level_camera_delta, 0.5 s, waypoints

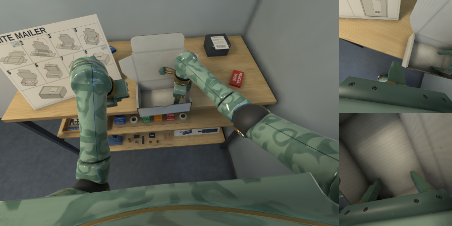R 32 571 431, -14 99 2, 11 0 99, 79. L -187 436 324, -5 91 41, 98 -3 19, 0. Base. Camera 1407, 0 86 51, 100 0 0

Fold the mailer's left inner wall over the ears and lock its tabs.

R502508532499514500501 L497499499500500500500 B500500500
